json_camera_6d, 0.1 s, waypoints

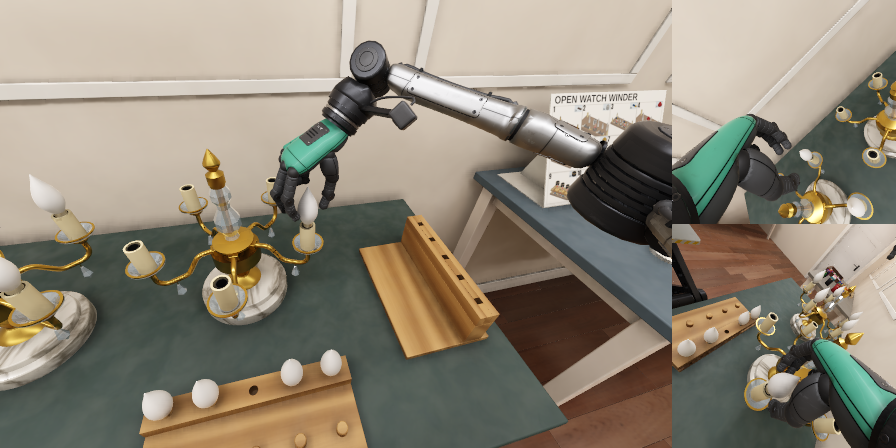R -46 -29 451, -6 76 65, -88 26 -40, 39, tips 14 19 124, 24 74 125, 6 74 126, -10 41 63, -22 39 57. L -436 -153 244, -3 77 64, 5 64 -76, 35, tips 15 -22 125, 23 -72 126, 7 -72 125, -10 -40 66, -22 -39 59. Base. Head -14 32. Camera 520, 4 -76 -65
{"right": {"position": [-0.046, -0.029, 0.451], "rotation": [0.473, 0.594, -0.651, -0.878, 0.264, -0.398], "gripper": 0.039, "thumb": [0.014, 0.019, 0.124], "index": [0.024, 0.074, 0.125], "middle": [0.006, 0.074, 0.126], "ring": [-0.010, 0.041, 0.063], "little": [-0.022, 0.039, 0.057]}, "left": {"position": [-0.436, -0.153, 0.244], "rotation": [0.998, -0.012, 0.055, 0.050, 0.644, -0.763], "gripper": 0.035, "thumb": [0.015, -0.022, 0.125], "index": [0.023, -0.072, 0.126], "middle": [0.007, -0.072, 0.125], "ring": [-0.010, -0.040, 0.066], "little": [-0.022, -0.039, 0.059]}, "base": [0.000, 0.000, 0.000], "head": [-0.250, 0.556]}

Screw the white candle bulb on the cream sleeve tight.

{"right": {"position": [-0.046, -0.029, 0.451], "rotation": [0.818, 0.412, -0.401, -0.571, 0.503, -0.649], "gripper": 0.039, "thumb": [0.014, 0.019, 0.124], "index": [0.024, 0.073, 0.125], "middle": [0.006, 0.074, 0.126], "ring": [-0.010, 0.041, 0.065], "little": [-0.021, 0.039, 0.059]}, "left": {"position": [-0.437, -0.153, 0.244], "rotation": [0.998, -0.013, 0.054, 0.050, 0.644, -0.764], "gripper": 0.034, "thumb": [0.016, -0.023, 0.125], "index": [0.024, -0.072, 0.126], "middle": [0.007, -0.072, 0.125], "ring": [-0.010, -0.040, 0.066], "little": [-0.021, -0.040, 0.059]}, "base": [0.000, 0.000, 0.000], "head": [-0.247, 0.556]}
